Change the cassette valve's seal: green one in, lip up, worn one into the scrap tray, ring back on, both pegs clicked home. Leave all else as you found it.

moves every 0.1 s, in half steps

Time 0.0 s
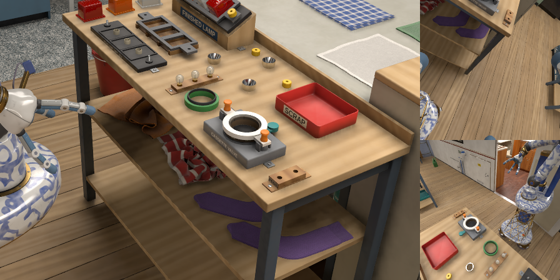C535 R434705543570563533549492413142t500418647i571541647m429541647e364641595

hold
B502499500
B508496500
B517492500
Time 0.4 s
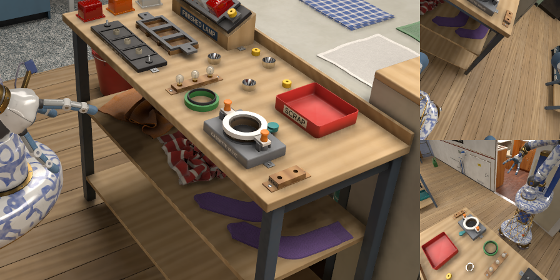C535 R436705543570563533549492413142t500418647i571541647m429541647e366641595

B525487500
B532484499
B538481499
B544479500
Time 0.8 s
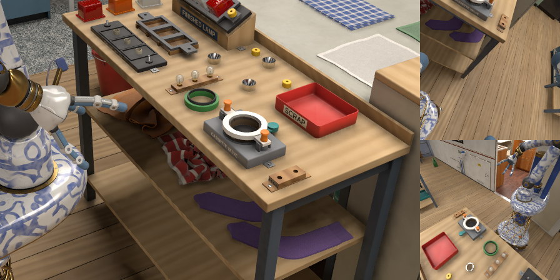C535 R452705548570563533549492413142t500418647i571541647m429541647e380641599

B547477500
B549476499
B549476499
B549476499
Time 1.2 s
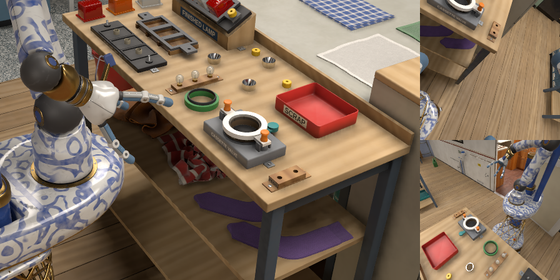C535 R475705554570563533549492413142t500418647i571541647m429541647e403641606

B547477500
B543479500
B537481500
B532484499
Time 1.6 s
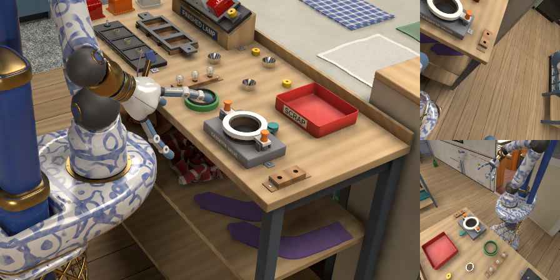C535 R494705559570563533549492413142t500418647i571541647m429541647e423641611

B525488499
B516492500
B507496500
hold
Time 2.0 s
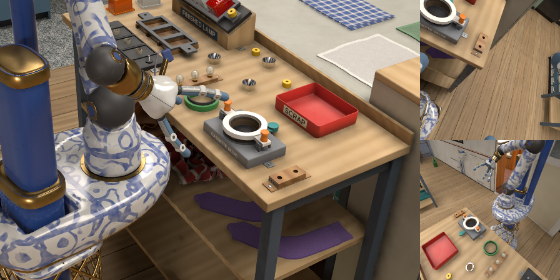C535 R501705561570563533548492413142t500418647i571541647m429541647e431641614

hold
hold
hold
hold
R503502501502500504500
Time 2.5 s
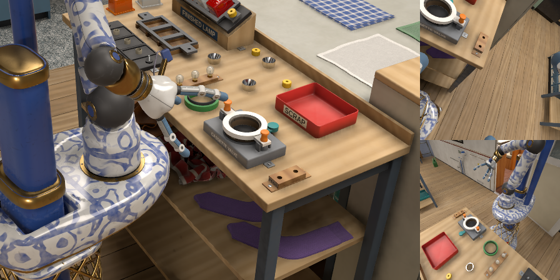C535 R500705561570563533548492413142t500418647i571541647m429541647e431641614

R506508504504502509500
R512516506509506514500e496498491
R516524510512508521500e493498486
R519530513513510527500e496498482
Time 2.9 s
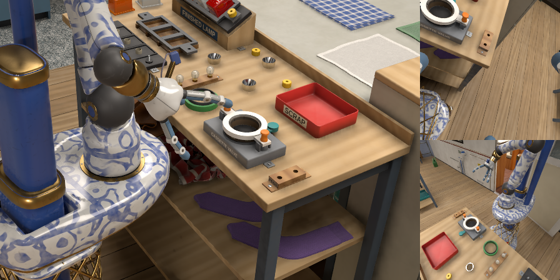C535 R502707562566567534546500411142t500418647i571541647m429541647e431641611

R526536517511514532500e497498479
R529540519511518537500e496496478
R533540522510522540500e499496474
R538540524505526538500e502496472
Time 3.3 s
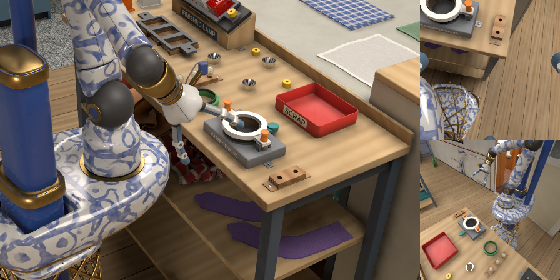C535 R508717567549580534531520407142t500418647i571541647m429541647e431640606

R542540529501528535500e502496472
R545538534497530532500e504496471
R549534539495532527500e507496472
R553528546492534519500e508496474
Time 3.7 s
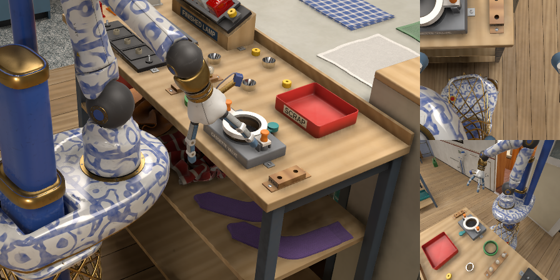C535 R518726574534591524504524403142t500418647i571541647m429541647e433639600

R556522553492534511500e509496478
R558516561493532503500e512496479
R555512569495528498500e513496481
R553508579498526492500e512496483
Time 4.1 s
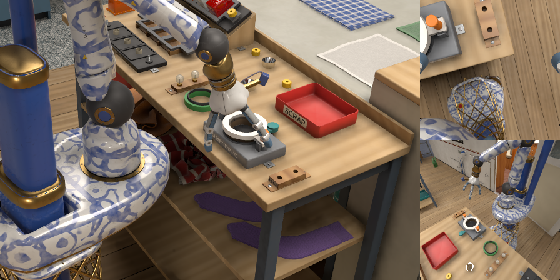C535 R530730587533594511480518404142t500418647i571541647m429541647e437638595

R546504584503524488500e512498488
R538500586507520486500e511498490
R531498585509516487500e509498491
R523496577512512488500e510500493
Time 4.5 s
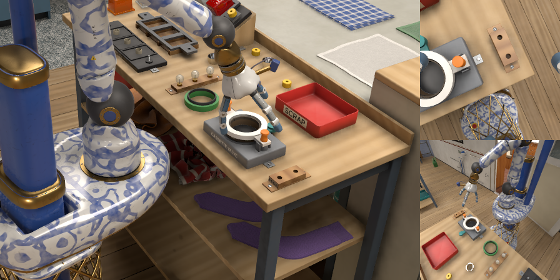C535 R539730606542590509468524409142t500418647i571541647m429541647e440637593

R515496568511508490500e506500495
R509496557509506491500e505498496
R505498544508504494500e505498496
R503498525507502497500
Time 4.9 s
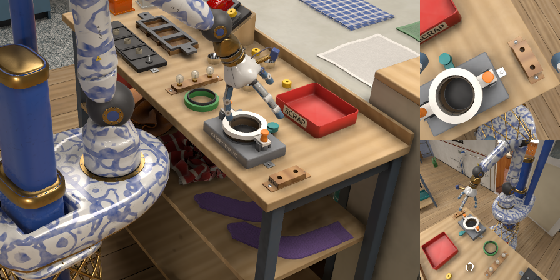C535 R541730618548587512465532412142t500418647i571541647m429541647e441637592

hold
R501498502
hold
R500500500
Rt500502500i499499500m501499500
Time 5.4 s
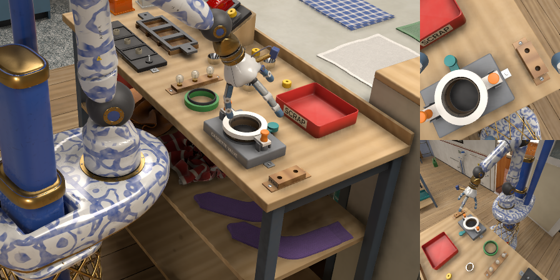C535 R541729620549586514465534413142t500418647i571541647m429541647e442637592

R505508502498500505500t500507500i494497500m506497500
R512516503495500513500t500512500i490494500m510494500
R517522503494500520500t500511500i490495500m510495500
R517522503493502523500t500508500i491495500m509495500
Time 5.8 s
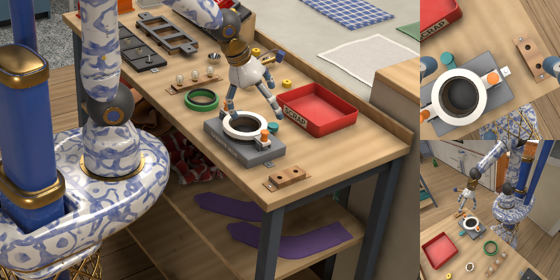C535 R543733620541591511462528412125t500430647i561535647m439535647e449637594

R517524503494502525500t500506500i491495500m509495500
R514524502494500525500t500505500i491494500m509494500
R514524502494500525500t500505500i491495500m509495500
R512524503492500526500t500506500i491495500m509495500
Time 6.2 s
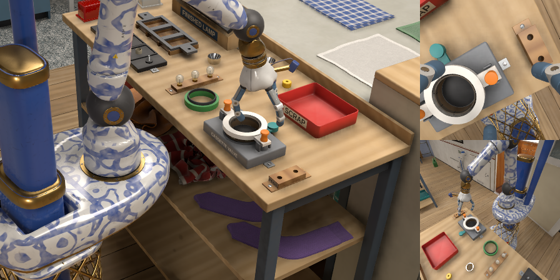C535 R546738621523597507457516411103t500437647i550529647m450529647e463637598

R510526502492500526500t500508500i491495500m509495500
R510526502493500523500t500508500i491494500m509494500
R507528501494500520500t500508500i490494500m510494500
R507528501495500518500t500508500i490494500m510494500
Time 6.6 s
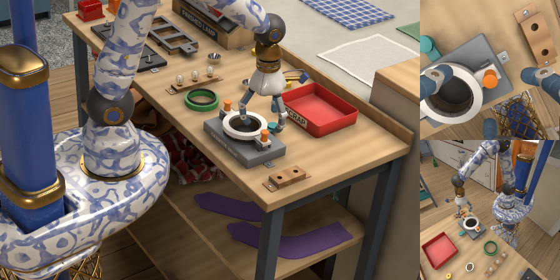C535 R547744621505600501455504411080t500447647i539523647m460523647e476641601

R504526500497502512500t500508500i495497500m505497500
R502528499t500510500i495497500m505497500
R500528500500500500500t500512500
R498526501t500508499i488493497m512493497
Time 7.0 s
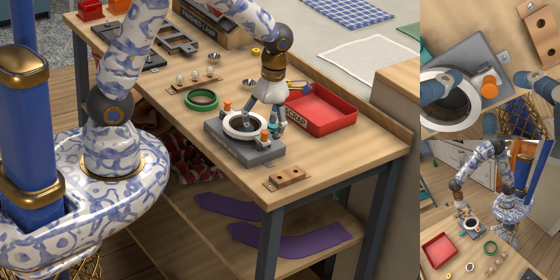C535 R548750621500600500455500411064t500457647i533519647m467519647e483643603

R498518501t500502499i499499499m501499499
Rt500502500i501501500m499501500
hold
hold
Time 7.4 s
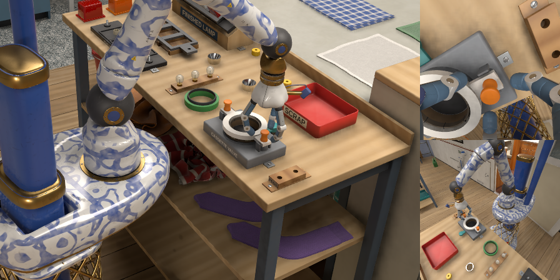C535 R548753621500600500455500411055t500463647i530517646m470517646e484643603

R500510500t500503500i496498500m504498500
R497520499t500508500i491495500m509495500
R497516499t500512500i490494500m510494500
Rt500512500i490494500m510494500
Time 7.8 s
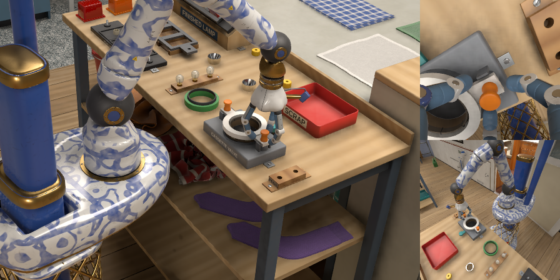C535 R547756621500600500455500411040t500471647i524514647m476514647e485644604

Rt500513500i490494500m510494500
Rt500505500i497498500m503498500
Rt500507497i491495496m509495496
Rt500503500i498499500m502499500
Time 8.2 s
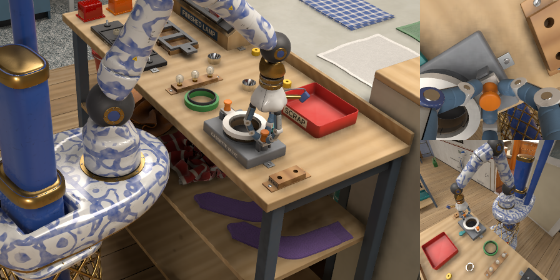C535 R547756621500600500455500411021t500482647i516509647m484509647e485644604

Rt500504501i497498501m503498501
Rt500502501i503502501m497502501
R500496500t500508496i490494495m510494495
R500492500t500515491i480488487m520488487
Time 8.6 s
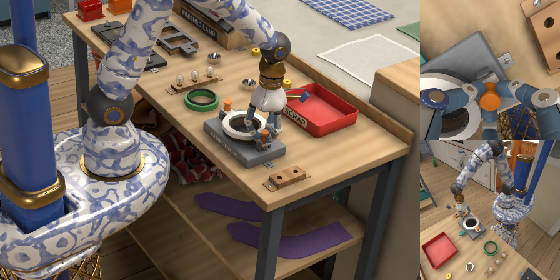C535 R547755621500600500455500411015t500485647i514508646m486508646e485644604

R500486500t500520487i474485481m526485481
R500478500
R500470500t500520488
R500468500t500519488
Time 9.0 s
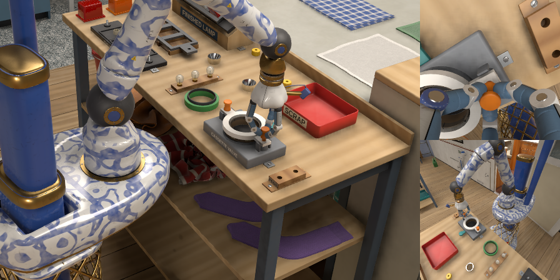C535 R547752621500600500455500411010t500487645i511506645m489507645e483643603

R500468500
R503468496500498500500
R516472483500492500500
R532478469501484502500
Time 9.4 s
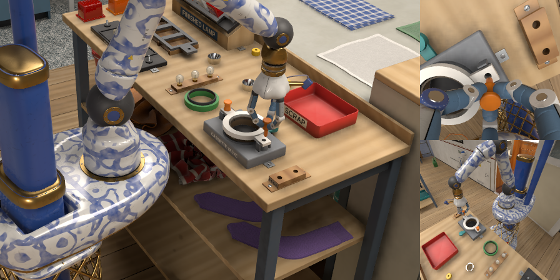C535 R549745620501600500457500410010t500487645i511506645m489507645e480642602

R546488461501474502500
R550496456500466500500
R551502454500464500500
R549508455500464500500
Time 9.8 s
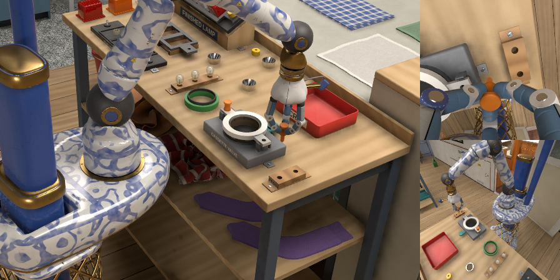C535 R559744611500600500479500402010t500487645i511506645m489507645e488645600

R545526459500464500500
R538542464500466500500
R523550478500476500500
R509550491499486498500
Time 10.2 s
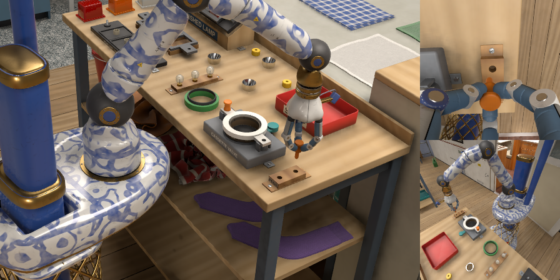C535 R567752603499600500502500400010t500487645i511506645m489507645e497650597

R502532499499492498500
R500510500
hold
hold
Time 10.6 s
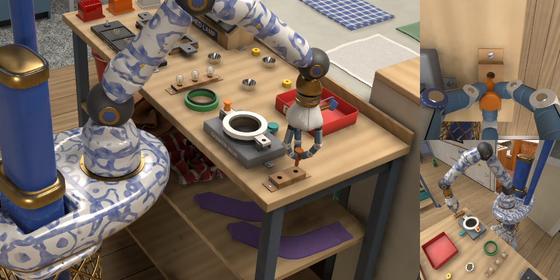C535 R568756603500600500506500400010t500487645i511506645m489507645e499651597

R500504500497502499500
R502512499495500498500e504504498
R500518500
R500522500
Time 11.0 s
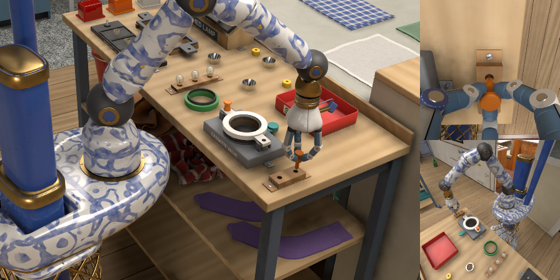C535 R568758603500600497506497400010t500487645i511506645m489507645e499652597

R500524500t500518489m524485482
R500522500
R500518500
R500514500
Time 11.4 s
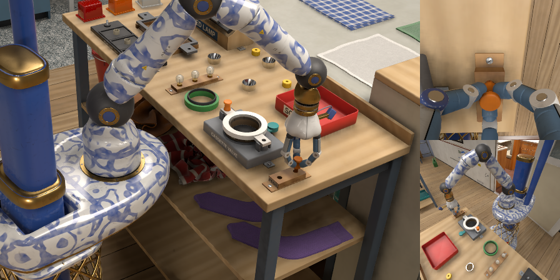C535 R568763603500600497506497400010t500487645i511506645m489506645e502653598

hold
hold
hold
Rt500510495i487492492m513492492
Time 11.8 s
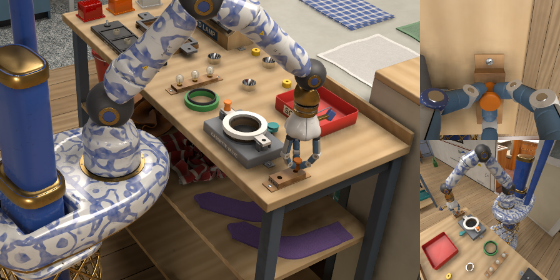C535 R568764603501600497506497400009t500487645i511506645m489506645e502654598

R501500502t500499500i499500500m501500500
Ri501500500m499500500
R500500500t500499500i501501500m499501500
R500500500t500499500i501501500m499501500
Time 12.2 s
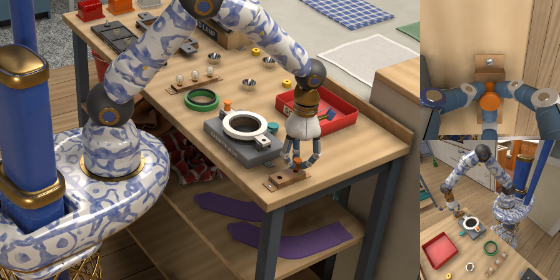C535 R568764603501600497506497400014t500485646i513507645m486507645e502653598

Rt500498500i502501500m498501500
Rt500490500i509505500m492505500
R500494500t500485501i514508501m487508501
R500470500499500498500t500483501i515509501m485509501
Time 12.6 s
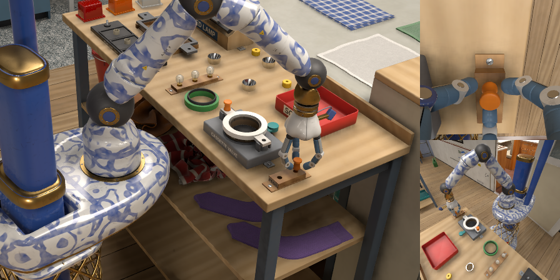C535 R568762603501600497506497400037t500473646i523513646m477513646e502653598

R498444501499498494500i511506501
R491430509502494481500
R484428517504490471500t500498500
R473438528503488465500i501501500m499501500
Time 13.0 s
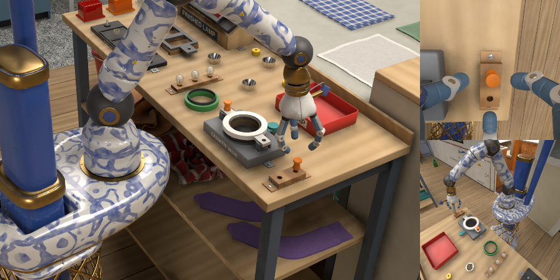C535 R566748606517599500511498401055t500465647i530517646m469517646e489645597

R467454538503488465500
R461472545504486467500
R456484552506486466500
R451492556509484467500
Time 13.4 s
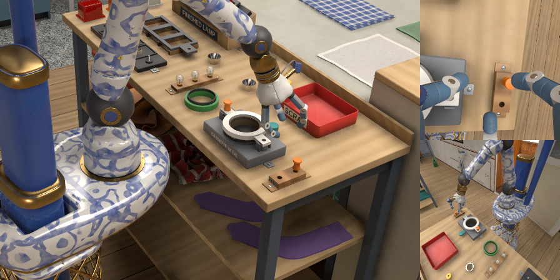C535 R558742616542591506520497402055t500464647i531518646m469518646e469639597

R446498563509482472500
R442500569508480483500
R439500577505478497500
R445500575499478516500
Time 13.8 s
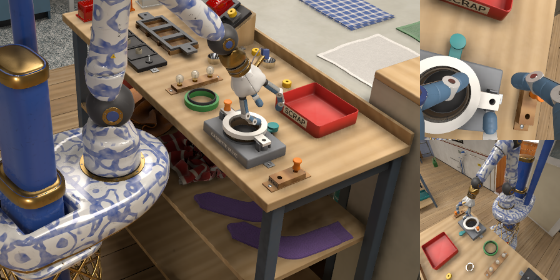C535 R545741631548586517534499406055t500464647i531518646m469518646e456637597

R452500567493480528500
R458500562489484534500
R460498556488486535500
R460500556485486534500
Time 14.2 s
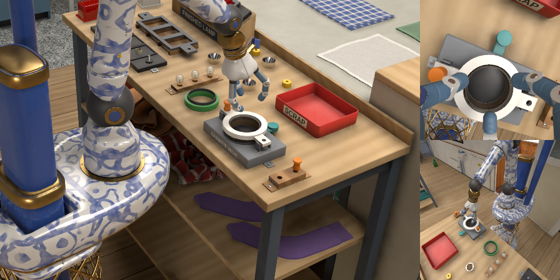C535 R535742644525596513546501411055t500464647i531518646m469518646e460637599

R462506556484486532500
R461516558482486533500
R464530555482488528500
R476544538487492519500
